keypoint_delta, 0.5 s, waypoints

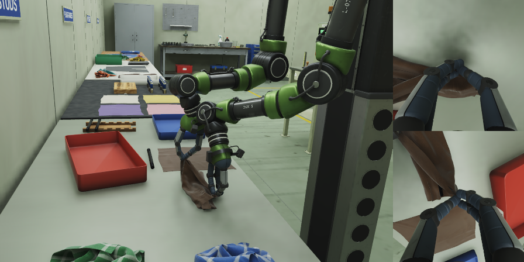R -26 409 1086, -26 97 -3, -96 -26 -10, 0, tips 0 -5 146, 12 5 147, -12 5 147. L 83 476 961, 0 100 0, 38 0 -93, 0, tips 0 5 145, 12 1 146, -12 -5 147. Base. Camera 1316, 1 29 96, 100 -4 0

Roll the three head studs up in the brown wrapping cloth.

R500500500505501500496499499t500526485i500480489m500481490 L483461483501501500501501500t500478487i500516491m500520490 B500500500
